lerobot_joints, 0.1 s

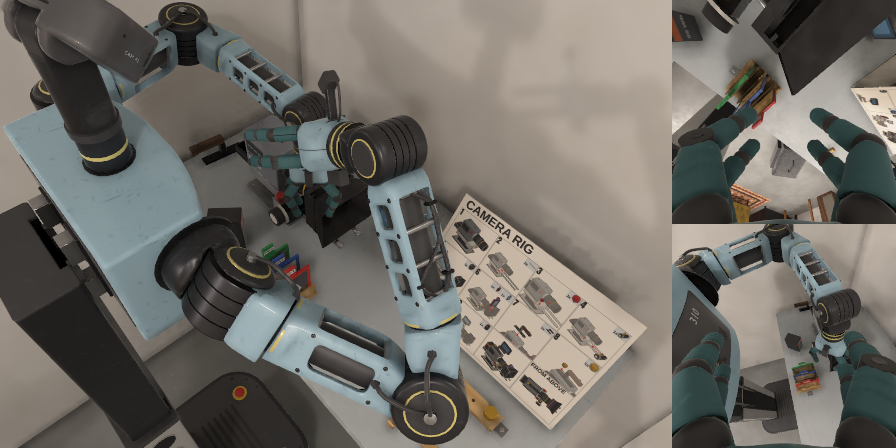R joints 47 59 -1 138 128 -81 95, 282 -107 586, 4 84 -54, 96 -18 -22, 112, tips 19 -66 131, 19 66 131, -19 66 131, -19 -66 131. L joints 89 23 -99 105 -89 74 38, 387 -7 270, -6 -12 -99, 72 -69 4, 49, tips 19 32 131, 19 -33 132, -19 -33 132, -19 33 131. Torso joints 918. Base. Camera -53 -579 1113, 41 47 -78, 75 -66 0
{"right_j1.pos": 46.5, "right_j2.pos": 59.4, "right_j3.pos": -0.5, "right_j4.pos": 138.1, "right_j5.pos": 128.5, "right_j6.pos": -81.2, "right_j7.pos": 95.3, "right_grip.pos": 100, "right_thumb_x.pos": 18.6, "right_thumb_y.pos": -65.9, "right_thumb_z.pos": 131.1, "right_index_x.pos": 18.6, "right_index_y.pos": 65.7, "right_index_z.pos": 131.2, "right_middle_x.pos": -18.6, "right_middle_y.pos": 65.7, "right_middle_z.pos": 131.2, "right_ring_x.pos": -18.6, "right_ring_y.pos": -65.7, "right_ring_z.pos": 131.2, "left_j1.pos": 89.2, "left_j2.pos": 22.5, "left_j3.pos": -99.3, "left_j4.pos": 105.3, "left_j5.pos": -88.8, "left_j6.pos": 74.4, "left_j7.pos": 38.3, "left_grip.pos": 44, "left_thumb_x.pos": 18.7, "left_thumb_y.pos": 32.3, "left_thumb_z.pos": 131.4, "left_index_x.pos": 18.6, "left_index_y.pos": -33.4, "left_index_z.pos": 131.7, "left_middle_x.pos": -18.6, "left_middle_y.pos": -33.4, "left_middle_z.pos": 131.7, "left_ring_x.pos": -18.6, "left_ring_y.pos": 33.0, "left_ring_z.pos": 131.2, "t1.pos": 918.4, "forward.pos": 0.0, "left.pos": 0.0, "turn_left.pos": 0.0}

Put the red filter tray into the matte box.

{"right_j1.pos": 46.8, "right_j2.pos": 59.4, "right_j3.pos": -0.7, "right_j4.pos": 138.0, "right_j5.pos": 128.5, "right_j6.pos": -81.3, "right_j7.pos": 95.4, "right_grip.pos": 100, "right_thumb_x.pos": 18.6, "right_thumb_y.pos": -65.8, "right_thumb_z.pos": 131.2, "right_index_x.pos": 18.6, "right_index_y.pos": 65.7, "right_index_z.pos": 131.2, "right_middle_x.pos": -18.6, "right_middle_y.pos": 65.7, "right_middle_z.pos": 131.2, "right_ring_x.pos": -18.6, "right_ring_y.pos": -65.7, "right_ring_z.pos": 131.2, "left_j1.pos": 88.1, "left_j2.pos": 23.8, "left_j3.pos": -99.3, "left_j4.pos": 113.5, "left_j5.pos": -92.3, "left_j6.pos": 70.4, "left_j7.pos": 63.8, "left_grip.pos": 37, "left_thumb_x.pos": 18.7, "left_thumb_y.pos": 25.3, "left_thumb_z.pos": 130.4, "left_index_x.pos": 18.6, "left_index_y.pos": -26.4, "left_index_z.pos": 130.7, "left_middle_x.pos": -18.6, "left_middle_y.pos": -26.4, "left_middle_z.pos": 130.7, "left_ring_x.pos": -18.6, "left_ring_y.pos": 24.0, "left_ring_z.pos": 130.2, "t1.pos": 917.9, "forward.pos": -0.2, "left.pos": -0.2, "turn_left.pos": 0.0}
